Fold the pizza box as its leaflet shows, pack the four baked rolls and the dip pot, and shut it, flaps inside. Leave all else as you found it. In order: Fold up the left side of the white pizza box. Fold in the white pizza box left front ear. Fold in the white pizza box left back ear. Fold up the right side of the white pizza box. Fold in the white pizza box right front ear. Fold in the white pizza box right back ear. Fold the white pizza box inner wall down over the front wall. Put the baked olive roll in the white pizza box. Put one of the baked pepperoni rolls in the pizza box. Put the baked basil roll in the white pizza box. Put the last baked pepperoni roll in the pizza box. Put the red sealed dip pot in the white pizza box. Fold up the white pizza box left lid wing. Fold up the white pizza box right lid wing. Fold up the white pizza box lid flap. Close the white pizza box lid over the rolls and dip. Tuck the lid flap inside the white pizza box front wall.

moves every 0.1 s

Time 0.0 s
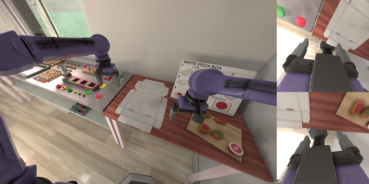C542 R552597309500600500599500487094e612529251 L458585359500600500599500488094e420520285

hold
R500498500 L500498500
R500492500e500492500 L500492500e500493500
R500484500e500484500 L500484500e500484500
R500476500e500476500 L500476500e500476500
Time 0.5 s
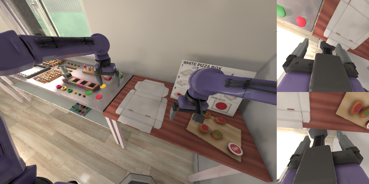C542 R552596309500600500599500488094e612529251 L458585359500600500599500488094e420520285

R500471499e500473499 L500471499e501473499
R500469499e499472498 L500469499e501473499
R500471500e499474499 L500471500e500474499
R500474500e500475500 L500474500e500475500
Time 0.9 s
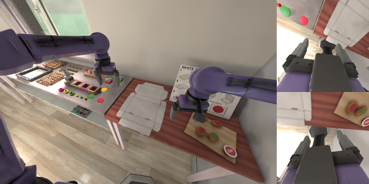C542 R552595309500600500599500488094e612528251 L458583359500600500599500488094e420520285

R500475500e500475500 L500475500e500475500
R500476500e500475500 L500476500e500475500
R500477500e500476501 L500476500e500475500
R500476500e500476501 L500476500e500475500
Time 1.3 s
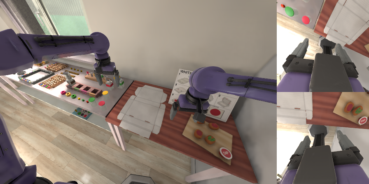C542 R552595309500600500599500488094e612527251 L458584359500600500599500488094e420518284

R500476500e500475500 L500476500e500475500
R500479500e501476501 L500479500e499476501
R500486500e501482502 L500486500e499481501
hold
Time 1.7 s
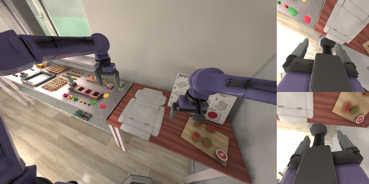C542 R552596309500600500599500487094e612529251 L458585359500600500599500488094e420520285

hold
hold
hold
hold
hold
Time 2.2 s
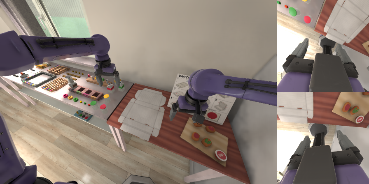C542 R552597309500600500599500487094e612529251 L458585359500600500599500488094e420520285

B509500506
B523500517
B537501528
L499504507 B541501531
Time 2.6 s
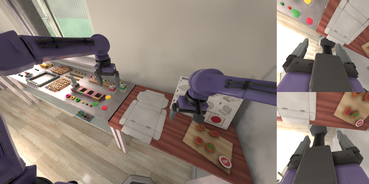C542 R552596310500600501599501488094e612529258 L458584359500600501599500488094e419520289

B534501525
B518500513
hold
L501493487
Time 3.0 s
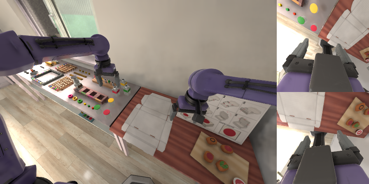C543 R552597307500600499599500487094e612529247 L458587357500600499599500488094e420519280

hold
hold
hold
hold
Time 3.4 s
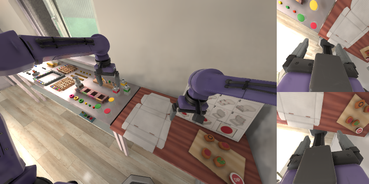C542 R552597309500600500599500488094e612529252 L458585359500600500599500488094e420520285

hold
hold
hold
hold
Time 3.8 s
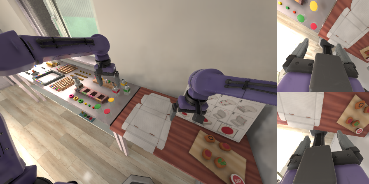C542 R552597309500600500599500488094e612529252 L458585359500600500599500488094e420520285

hold
R498510507500502500500 L508512503500502500500
R497519510500505501500 L517522500500505499500
R496530514500507501500 L527536498500508499500
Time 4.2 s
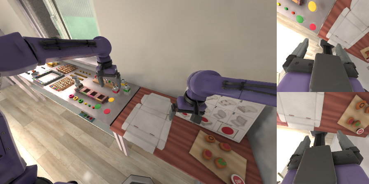C542 R551599311500600500599500485094e611529253 L461589359500600500599500486094e421520286

R495538519500509502500e493508524 L532545499499509498500
R494546523501510502500e491511529 L536555500499510498500
R493551524501511502500e490514531 L538560501499511498500
R493553523501511501500e488515532 L538563500500511498500
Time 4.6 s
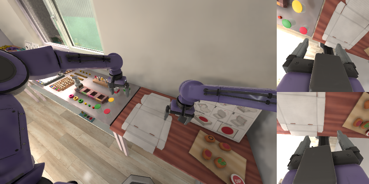C542 R549615318498600500596502473094e608532263 L473607358502600499596498474094e426526294

R493554521501511502500e487517532 L536564499500511498500
R494553518501510502500e488519530 L531563499500510498500
R495552515501508502500e489520527 L526562499500508498500
R496554513501507501500e489523527 L522564500500507498500
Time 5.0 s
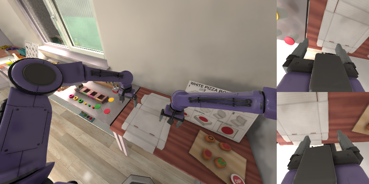C542 R547634325496600501592504462094e603539274 L485630358503600497592496462094e434536303

R497556512501507501500e488525526 L519566500500506498500
R497554510501506501500e488526524 L516564500500506499500
R498548508501505501500e489524520 L513557500501505499500
R498533505 L509540500
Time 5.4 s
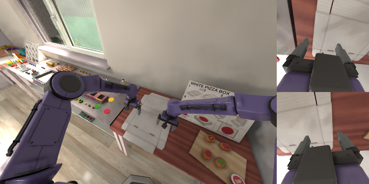C542 R546653329495600502589505455094e599548283 L491653358505600496589494455094e441549310

R499519502 L505523500
R499507500501501500500 L501508500
hold
R500500500 L500500500500501500500
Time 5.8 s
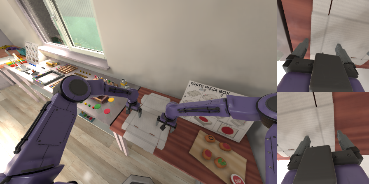C542 R546658330495600503588506453094e597550286 L492659358505600497588494454094e443553312

hold
hold
R501507500 L499506501
R501513500 L498512502
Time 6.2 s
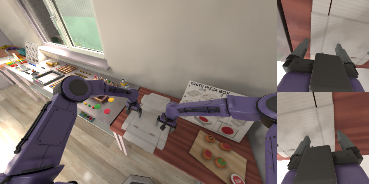C542 R546659330495600503588506453094e597550286 L492659358505600497588494453094e443554312

R502518500 L497517503
R501516502 L498516503500499500500
R499512502 L502511501
R495506503 L505506497
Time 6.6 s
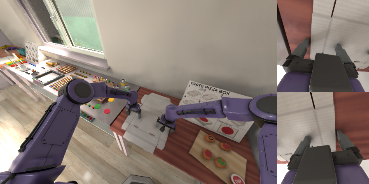C542 R547664330495600502588505453094e596553287 L492664359505600497588494453094e444557313

R494503502
R493502502e500505502 L502502497
R489502499 L494502497
R484502496 L488501494
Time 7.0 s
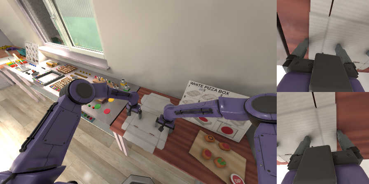C542 R545665331497600502588504454094e594554289 L493665359504600498589495454094e445557313

R477502492 L480502491e481494499
R473502490 L476502489
R475502491 L478501491
R481502493 L483501493
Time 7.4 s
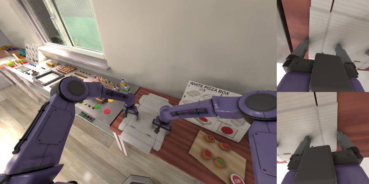C542 R538665328497600502589503454094e589553291 L486665355505600498588495453094e439554312

L488501498
R495501498 L490500501
R496495499 L491500503
R495488499 L492499503500500499497
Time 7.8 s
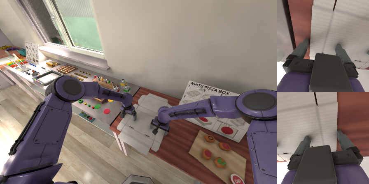C542 R536665327496600502589504454094e588553291 L482665355504600497588495453094e436554312

R494485502 L495498503
R493487504500500500500 L497497502500500500494
R489492506499500499500e493501503
R484495509498500497494
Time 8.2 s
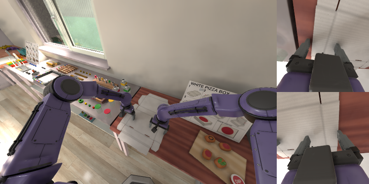C542 R534660328496600502588505454094e588550290 L481664356505600497588494453085e436553312

R483498509498500496500
R485499507
R491499504499500498500
hold
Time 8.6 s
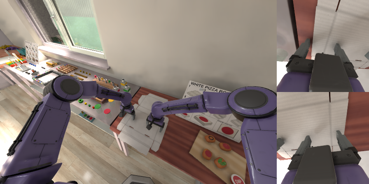C542 R529659330500600500589500454088e582551293 L481664356505600497588494453085e436553311

hold
R501500500500500500497
hold
hold
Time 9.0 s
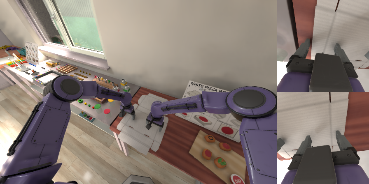C542 R528659331500600500588500453085e581551293 L481664356505600497588495453085e435553311

hold
hold
R501500502500501500500 L502492505500501500500
R502501504500502500500 L504485509500502500500
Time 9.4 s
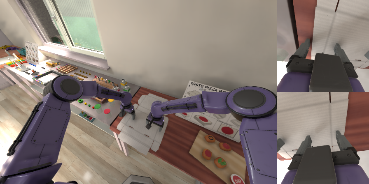C542 R528659331500600500588500453085e581551293 L481663356505600497588494453085e436553311

R503502504 L504485510501502500500
R502504503501502501500 L503493506
R501509502 L502505503
R501516501 L501514501
